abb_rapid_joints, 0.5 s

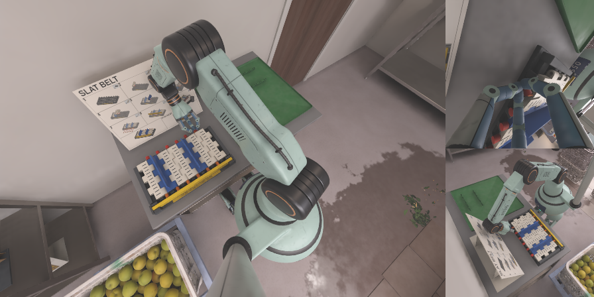R joints -11 50 79 -1 79 -168, 411 91 831, -59 -11 -80, -81 3 59, 0, tips 0 -2 144, 10 4 145, -9 2 143. Torso joints 258. Base. Head -34 68. Camera 21 178 1481, 32 -21 -92, -55 -83 0
MoveAbsJ [-11.3,50.1,79.1,-1.1,78.9,-167.8], vmax, fine, tool0;
g_MoveTo 0.0;
Set_thumb [0.0,-2.1,144.1];
Set_index [9.9,3.5,145.1];
Set_middle [-8.5,1.9,143.0];
Set_torso [257.6];
Set_base [0.0,0.0,0.0];
Set_head [-33.7,67.7];

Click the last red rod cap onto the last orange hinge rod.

MoveAbsJ [-11.1,52.0,74.8,-1.2,81.4,-167.9], vmax, fine, tool0;
Set_thumb [0.0,-4.2,147.1];
Set_index [7.5,4.5,146.8];
Set_middle [-7.9,4.4,146.4];
Set_base [0.2,-0.1,0.0];
Set_head [-33.6,67.6];
